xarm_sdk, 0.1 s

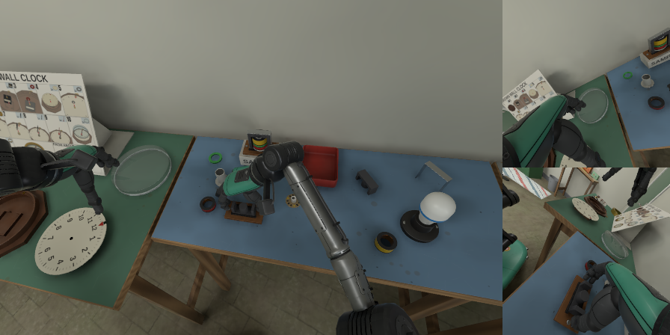R 466 -221 36, -1 0 -100, 27 96 0, 70, tips 15 4 125, 24 89 125, 6 89 126, -10 41 61, -21 40 55. L 470 51 191, 0 1 -100, -100 0 0, 96, tips 15 12 123, 21 -106 124, 4 -106 125, -13 -107 122, -28 -104 102. Base. Camera 136 -278 617, 61 3 -79, -8 -99 -10
right.set_servo_cartesian([465.5, -221.4, 35.5, -179.8, -0.3, 164.1])
right.set_gripper_position(621)
right.move_thumb(14.7, 3.9, 124.6)
right.move_index(23.6, 88.8, 125.4)
right.move_middle(5.8, 89.2, 125.6)
right.move_ring(-9.8, 41.2, 61.4)
right.move_little(-21.4, 39.8, 54.9)
left.set_servo_cartesian([470.1, 51.3, 190.9, 179.8, 0.4, -90.0])
left.set_gripper_position(850)
left.move_thumb(15.1, 12.0, 123.1)
left.move_index(21.1, -105.7, 124.2)
left.move_middle(4.0, -106.3, 125.3)
left.move_ring(-12.5, -106.8, 121.6)
left.move_little(-28.1, -104.4, 102.2)
base.move(0.0, 0.0, 0.0)

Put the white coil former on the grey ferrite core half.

right.set_servo_cartesian([469.1, -219.3, 53.1, -179.8, -0.3, 162.6])
right.set_gripper_position(534)
right.move_thumb(14.7, 10.9, 124.6)
right.move_index(23.6, 80.8, 125.4)
right.move_middle(6.8, 81.2, 125.6)
right.move_ring(-9.9, 40.4, 65.0)
right.move_little(-21.5, 38.8, 59.7)
left.set_servo_cartesian([470.0, 51.3, 191.0, 179.8, 0.4, -90.0])
